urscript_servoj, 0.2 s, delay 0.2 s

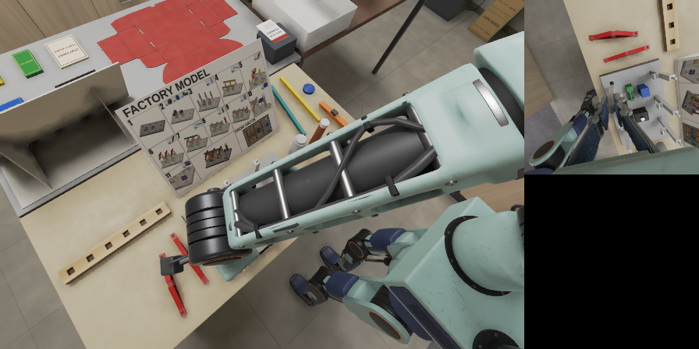R joints -38 36 17 102 -14 45 -28, 342 376 190, -2 -2 -100, 100 -1 -2, 13. Torso joints 455. Base. Camera 295 400 741, 24 -32 -92, -63 -77 10
servoj([-0.6569, 0.6298, 0.2903, 1.7872, -0.2438, 0.7884, -0.4926])
rq_move(232)
set_torso([0.455])
set_base([0.000, 0.000, 0.0000])

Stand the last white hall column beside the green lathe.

servoj([-0.6732, 0.7015, 0.2676, 1.8059, -0.2745, 0.6903, -0.4711])
rq_move(255)
